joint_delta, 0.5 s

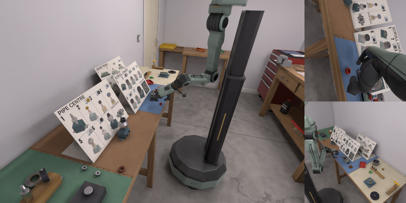R joints -59 -15 118 -39 -74 14, 383 230 35, 32 -37 -87, 81 59 5, 30, tips 22 22 129, 22 90 130, 7 52 90, -13 48 80. Torso joints 748. Base. Camera 95 1312 654, 28 -83 -49, -94 -33 3

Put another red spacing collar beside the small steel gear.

R502497460494537523492t500505499i500495500m500500500r500500499 B500500500
